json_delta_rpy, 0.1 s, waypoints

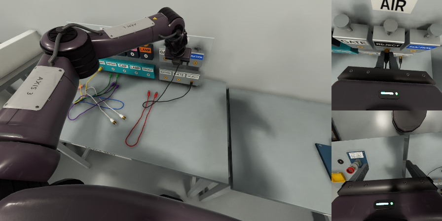R 340 -384 382, 0 0 -100, 0 100 0, 110. L 749 102 185, 63 -1 -78, -1 -100 0, 12. Base. Head 14 52. Camera 122 17 581, 60 15 -79, 24 -97 0

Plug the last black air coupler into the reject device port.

{"right": {"position": {"x": 2.7, "y": -0.2, "z": -0.9}, "rotation": {"roll": 0.0, "pitch": 0.1, "yaw": 0.0}}, "left": {"position": {"x": 19.5, "y": 1.0, "z": 0.1}, "rotation": {"roll": -0.3, "pitch": -1.1, "yaw": 0.1}, "grip": 0.00}, "base": {"forward": 0.2, "left": 0.1, "turn_left": 0.0}, "head": {"pan": -1.0, "tilt": 0.0}}
